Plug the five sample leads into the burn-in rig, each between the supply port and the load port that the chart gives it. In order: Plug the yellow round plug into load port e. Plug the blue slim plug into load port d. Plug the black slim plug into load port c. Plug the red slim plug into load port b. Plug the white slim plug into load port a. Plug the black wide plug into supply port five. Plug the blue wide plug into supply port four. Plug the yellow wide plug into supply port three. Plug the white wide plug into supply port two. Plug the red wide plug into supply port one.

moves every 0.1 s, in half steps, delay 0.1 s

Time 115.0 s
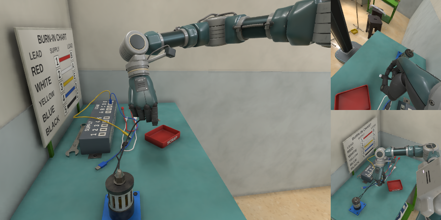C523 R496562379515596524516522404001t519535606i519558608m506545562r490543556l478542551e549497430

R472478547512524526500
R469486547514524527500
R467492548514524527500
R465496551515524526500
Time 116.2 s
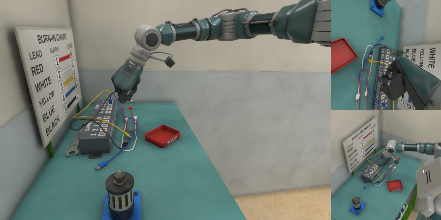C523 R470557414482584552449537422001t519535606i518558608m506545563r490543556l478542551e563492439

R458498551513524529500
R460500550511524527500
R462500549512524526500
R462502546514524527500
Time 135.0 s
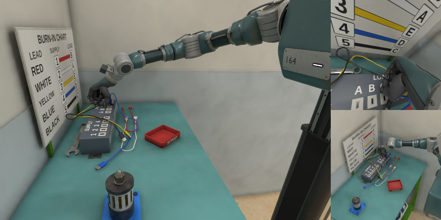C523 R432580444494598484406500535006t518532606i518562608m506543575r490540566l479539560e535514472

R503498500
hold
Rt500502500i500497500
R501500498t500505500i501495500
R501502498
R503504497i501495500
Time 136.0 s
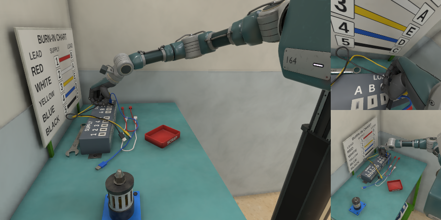C523 R432580444494598484406500535000t518537606i519554607m506543574r490540566l479539560e535514472

Rt500503501i501496500
Rt500504500i501496499
Rt500499500i500499500
Rt500503498i500496497m500500499r500500499l500500499
Rt501506497i501493496m500500497r500500497l500500497
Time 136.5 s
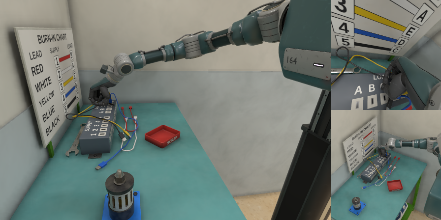C523 R432580444493598484406500535000t518538607i520552608m506543575r490540566l479539560e535514472

Rt501508496i502492495
R503504503m500500497r500500497l501500497 B500502500
R502504510m500500497r500500497l501501498 B500505500
R500504516m500500497l501501498 B500508500
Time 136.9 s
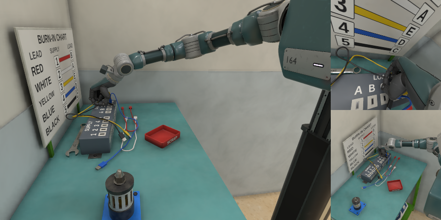C523 R432580444494598483406500535000t518538606i519551608m506543571r490540563l479539557e535514472

R500504521m500500497r500500497l500500498 B500511500
R499504526m500500497l500500498e499494502 B500513500
R498504527m500500497r500501497l500500498 B500514500
R499504526m500500497l500501498 B500514499
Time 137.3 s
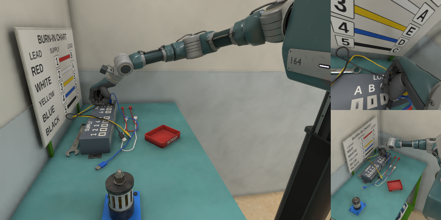C523 R432580444494598483406500535000t518538606i519551608m506544568r490540560l479540554e536513468

R499504523m500500497r500501498l500501498 B500513499
R500504518 B500510500
R503504513m500501498r499501499l500501499 B500507500
R503504505r499501499l500501499
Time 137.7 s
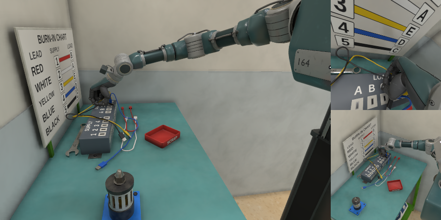C523 R432580444494598484406500535000t518538606i519551608m506544564r490541557l479541552e537513462

Rm500501499
Rr500501499
hold
hold
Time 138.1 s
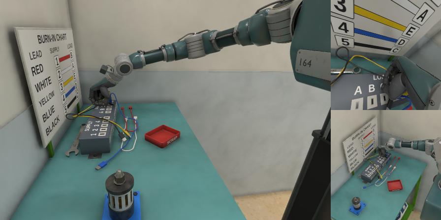C523 R432580444494598483406500535000t518538606i519551608m506545563r490542556l478542551e537513462

R503488497t501510495i502491494
R503476497t502515492i503487491
R504462495t502516491i503486490
R508456491t501511494i502489493
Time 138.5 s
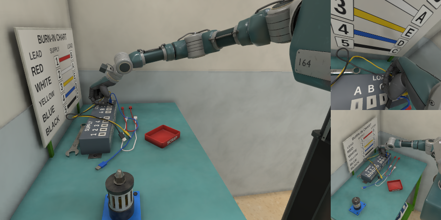C523 R432578444494598484406500535000t518538606i519551608m506545563r490543556l478542551e538512463

R510444485t501507496i502493495
R514438477
R519434477r500501500
R528436479500502500500i502492495
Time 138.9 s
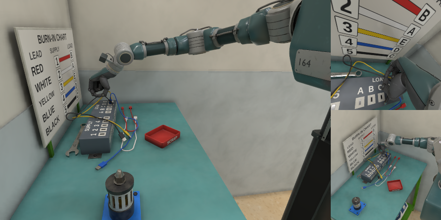C523 R434568442494598484406500535000t518538606i519551608m506545563r490543556l478542551e539508466

R548450486500506500500t501508496
R569466492501510498500t501510495i502490494
R584484500501514498500t501508496i502492495
R588496503501516498500t501510495i502490494
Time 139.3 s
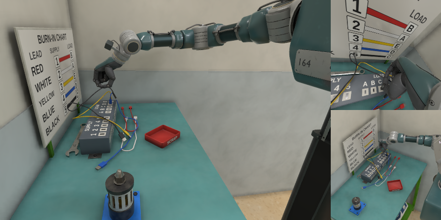C523 R443557439493599485408500539000t518538606i519551608m506545563r490543556l478542551e546504471

R590504505501516498500t501512493i502489492
R590506505500516497500t502513492i503488491
R589510506500516497500t502515491i503486490
R587516508503516497500t502516490i503485489
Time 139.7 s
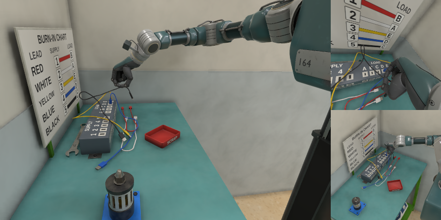C523 R464557441491599486414500551000t518538606i519551608m506545563r490543556l478542551e561498480

R582522508503514497500
R578528510501512498500
R573532512500512497500t502514491i503487490
R572536511500510497500t501510495i502491494
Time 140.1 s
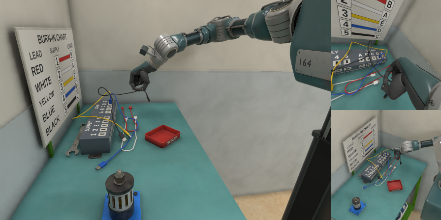C523 R480562443490599488420499560000t518539606i519551608m506545563r490543556l478542551e570493483

R571536512501510498500t501507496i502492495
R571536512501510498500
R560530509501510498500t501508496
R549524507501508498500
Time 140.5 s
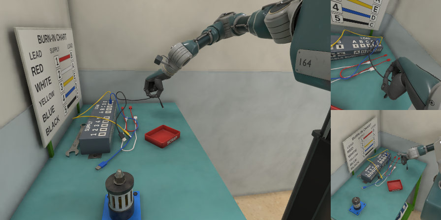C523 R495570446491599489425500566000t518538607i519551608m506545563r490543556l478542551e576489485

R527512505
R510504501
hold
hold
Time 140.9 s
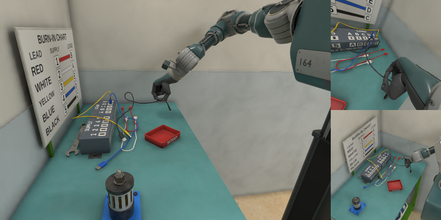C523 R499572447491599490427500568000t517538607i519551608m506545563r490543556l478542551e577488485

hold
hold
hold
R500518497
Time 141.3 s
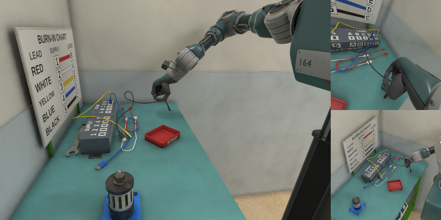C523 R499572447491599490427500568000t517538607i519551608m506545563r490543556l478542551e577488485

R497536497
R494546498
R493542499
R490536497
